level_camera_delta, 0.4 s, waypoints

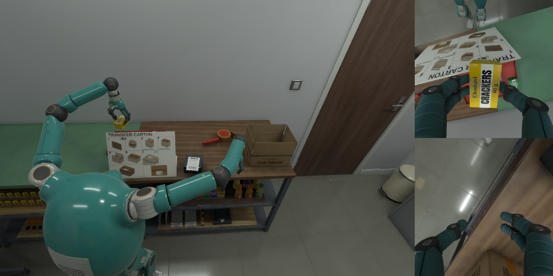R 206 1020 888, -1 100 0, -64 -1 77, 58, tips 0 -38 145, 12 37 147, -12 37 147. L -484 786 1040, 0 100 0, -97 0 23, 44, tips 0 32 145, 12 -29 147, -12 -29 147. Base. Camera 1135, 3 66 75, 100 -4 0

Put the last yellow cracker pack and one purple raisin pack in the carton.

R500500500500500500501t500501500i500500500m500500500 L500500500500500500485t500490497i500509498m500509498 B498491525
